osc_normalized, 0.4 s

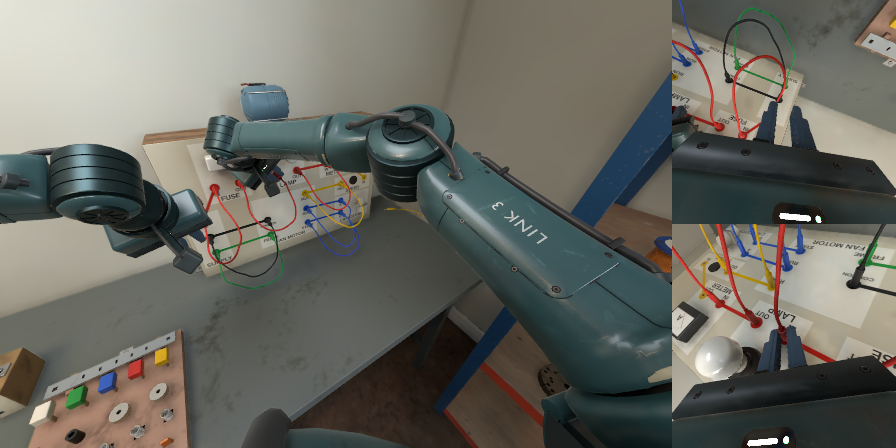R 688 -4 268, 71 -32 -62, -23 73 -64, 10. L 491 160 239, 60 4 -80, -31 93 -19, 19. Base. Head -14 35. Camera 115 -21 500, 79 -20 -57, -24 -97 0

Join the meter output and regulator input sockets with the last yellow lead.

[-0.007, -0.004, 0.000, 0.000, 0.000, 0.000, 0.54, 0.000, 0.000, 0.000, 0.000, 0.000, 0.000, 0.65, 0.000, 0.000, 0.000, 0.000, 0.000]
